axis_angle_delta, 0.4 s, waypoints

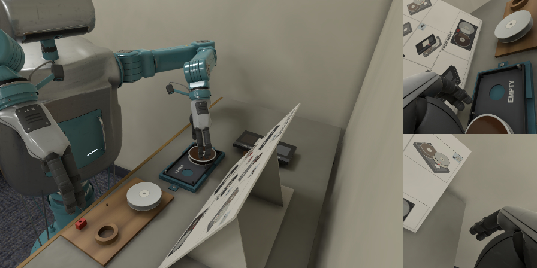R 542 -164 1083, 0 0 -100, 100 0 0, 96, tips 15 -12 123, 21 106 124, 4 106 125. L 438 266 915, -1 3 -100, -86 51 3, 85, tips 16 3 125, 21 -97 125, 4 -97 125. Base. Camera 955 -267 1416, -59 61 -53, 70 71 5

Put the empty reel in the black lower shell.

right position: 0.0 0.0 0.0
left position: 1.3 -8.1 1.3; rotation: -0.01 -0.03 1.00 25.1; gripper: 8.7; thumb: 0.0 0.1 0.0; index: 0.0 0.0 0.0; middle: 0.0 0.1 0.0
base: 0.0 0.0 0.0
